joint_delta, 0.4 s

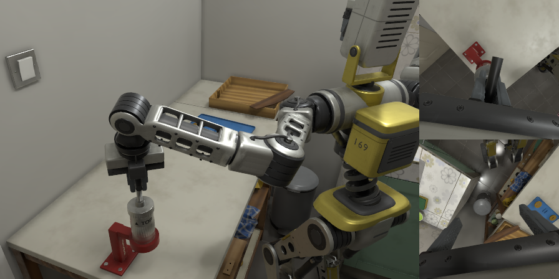R joints 165 40 -116 97 -33 110 -126, 284 -190 1272, 0 0 -100, 0 100 0, 110. L joints 80 139 -66 74 -73 103 -67, 6 674 1073, 26 -4 -97, -15 -99 0, 14. Torso joints 382. Base. Camera -579 773 1533, 78 -36 -51, -41 -91 2

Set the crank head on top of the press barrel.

R500498501497501502500500 L438471484435548538188486 T499 B500500500
